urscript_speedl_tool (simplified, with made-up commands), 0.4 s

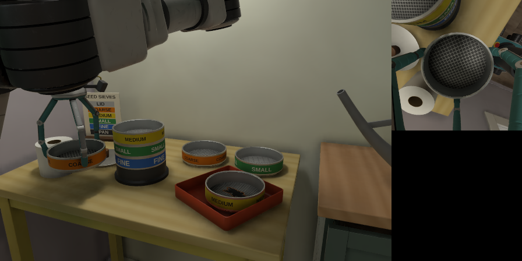R -310 287 741, 0 100 0, -44 0 -90, 133, tips 0 -73 199, 65 38 200, -62 36 200. Base. Camera 385, 0 30 95, 100 1 0

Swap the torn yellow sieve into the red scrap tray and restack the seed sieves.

speedl(in_tool([0.027, -0.035, -0.164, 0.00, -0.01, 0.32]), a=5)
rq_move(82)
set_thumb([0.000, 0.000, 0.000])
set_index([0.000, 0.000, 0.000])
set_middle([0.000, 0.000, 0.000])
set_base([0.000, 0.000, 0.000])
